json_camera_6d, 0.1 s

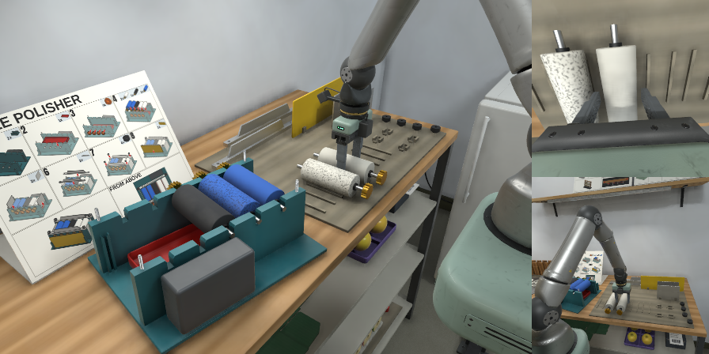R 205 -42 1101, 1 86 52, 62 -41 67, 66. Base. Camera 1408, 0 -86 -52
{"arm": {"position": [0.205, -0.042, 1.101], "rotation": [-0.788, -0.311, 0.531, 0.616, -0.411, 0.673], "gripper": 0.066}, "base": [0.000, 0.000, 0.000]}

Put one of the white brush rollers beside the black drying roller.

{"arm": {"position": [0.205, -0.033, 1.107], "rotation": [-0.788, -0.312, 0.530, 0.615, -0.412, 0.672], "gripper": 0.066}, "base": [0.000, 0.000, 0.000]}
